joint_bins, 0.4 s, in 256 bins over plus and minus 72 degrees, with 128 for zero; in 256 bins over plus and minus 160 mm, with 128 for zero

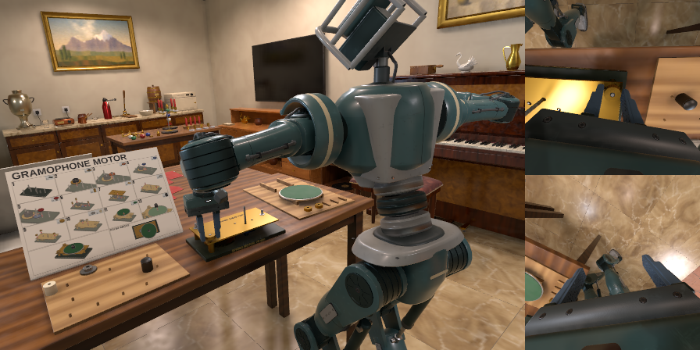R joints 115 99 -102 136 -83 102 -106, 267 -371 975, 0 0 -100, -58 -82 0, 101. L joints 88 120 -103 136 80 -78 -166, 200 441 866, 0 0 -100, 5 100 0, 31. Torso joints 362. Base. Camera -621 671 1272, 86 -42 -28, -45 -89 -6

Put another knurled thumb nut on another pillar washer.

128 128 128 128 128 128 128 235 128 129 131 129 130 126 128 85 128 128 128 128
